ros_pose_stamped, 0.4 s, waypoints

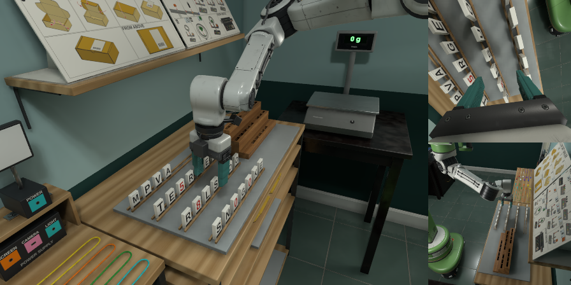R 751 91 108, 4 -2 -100, -95 30 -5, 71. Base. Camera 511 656 520, 33 -83 -46, -94 -35 -4
pose: {position: {x: 0.7512, y: 0.0908, z: 0.1085}, orientation: {x: -0.592, y: 0.806, z: -0.021, w: 0.010}}
gripper: {position: 0.0709}
base: {forward: 0.0000, left: 0.0000, turn_left: 0.000}

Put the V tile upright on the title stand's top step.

pose: {position: {x: 0.9096, y: 0.0710, z: 0.0800}, orientation: {x: -0.661, y: 0.750, z: 0.000, w: 0.002}}
gripper: {position: 0.0214}
base: {forward: -0.0001, left: 0.0000, turn_left: 0.000}
